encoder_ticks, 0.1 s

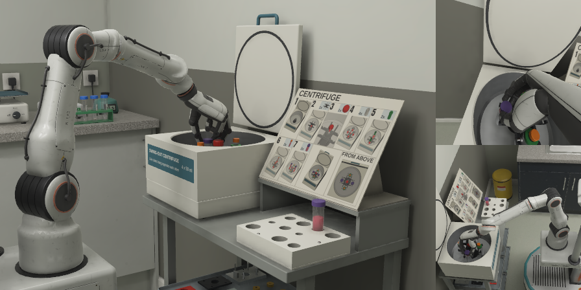R joints -24 9 98 -34 41 57, 680 257 189, 13 33 -94, 93 -37 0, 27, tips 22 42 176, 34 90 178, 9 90 178, -14 61 80, -31 59 72. Torso joints 345. Base. Camera -341 -1316 531, 55 81 -19, 83 -56 0
1775,2149,3162,1657,2519,2691,27,22,42,176,34,90,178,9,90,178,-14,61,80,-31,59,72,345,0,0,2048

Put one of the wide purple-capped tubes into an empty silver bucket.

1775,2149,3162,1656,2519,2692,12,22,45,176,33,88,178,9,88,177,-14,61,80,-30,59,72,345,0,0,2048
